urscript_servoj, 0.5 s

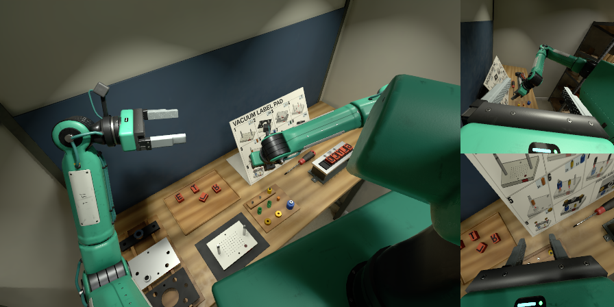R joints 87 42 -107 121 -130 78 97, 556 -176 1013, 45 -9 -89, -18 -98 1, 50. L joints 46 20 -7 109 -70 89 -21, 518 105 1343, -13 -98 -16, -98 11 14, 110. Torso joints 757. Camera 78 161 1696, 62 -27 -73, -43 -90 -2
servoj([1.5239, 0.7414, -1.8594, 2.1114, -2.2676, 1.3573, 1.6932]) # right
rq_move(139) # right
servoj([0.7970, 0.3523, -0.1244, 1.9101, -1.2301, 1.5480, -0.3682]) # left
rq_move(0) # left
set_torso([0.757])

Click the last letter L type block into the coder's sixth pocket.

servoj([1.5053, 0.4883, -1.8741, 1.9099, -2.2266, 1.0822, 1.2541]) # right
servoj([0.7958, 0.3523, -0.1241, 1.9110, -1.2300, 1.5478, -0.3686]) # left
